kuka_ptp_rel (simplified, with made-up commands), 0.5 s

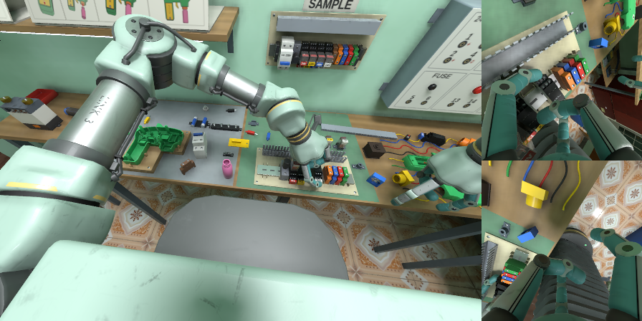R joints 107 84 -98 130 -123 118 7, 325 -402 80, 0 0 -100, -100 1 0, 78, tips 0 26 106, 50 29 147, -50 29 147. L joints 102 4 -111 103 -88 32 -2, 390 -198 47, -9 -63 -77, 8 -77 63, 63, tips 0 -27 106, 42 -19 148, -41 -19 148. Torso joints 245. Base. Head 7 55. Camera 97 6 470, 57 7 -82, 12 -99 0

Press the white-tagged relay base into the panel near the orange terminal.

R: GRIP(78.6)
R: SET_thumb({thumb_x 0.0, thumb_y -0.1, thumb_z -1.2})
L: PTP_REL {A1 2.82, A2 -1.49, A3 -3.40, A4 3.40, A5 -11.14, A6 -4.02, A7 12.77}
L: GRIP(48.0)
